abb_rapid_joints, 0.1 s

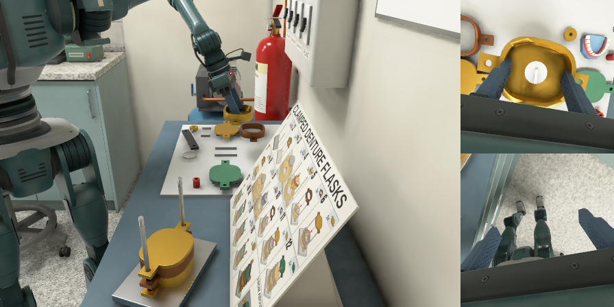R joints 119 47 -94 114 -65 98 -112, 378 -175 1226, 0 0 -100, 0 -100 0, 110. L joints 61 118 -92 128 -123 48 70, 257 540 995, 30 27 -91, 69 -73 1, 70. Torso joints 502. Base. Camera 1038 -150 1347, -69 58 -43, 65 76 0
T_ROB_R: MoveAbsJ [119.2,47.1,-94.4,113.8,-64.9,97.5,-112.4], vmax, fine, tool0;
T_ROB_R: g_MoveTo 110.0;
T_ROB_L: MoveAbsJ [60.7,118.0,-92.2,127.5,-123.1,47.6,70.4], vmax, fine, tool0;
T_ROB_L: g_MoveTo 69.6;
Set_torso [502.2];
Set_base [0.0,0.0,0.0];

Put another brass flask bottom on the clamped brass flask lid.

T_ROB_R: MoveAbsJ [119.2,47.3,-94.4,113.9,-64.9,97.5,-112.5], vmax, fine, tool0;
T_ROB_L: MoveAbsJ [61.7,113.6,-87.9,133.8,-124.5,56.1,77.1], vmax, fine, tool0;
T_ROB_L: g_MoveTo 81.7;
Set_base [0.0,-0.1,0.0];
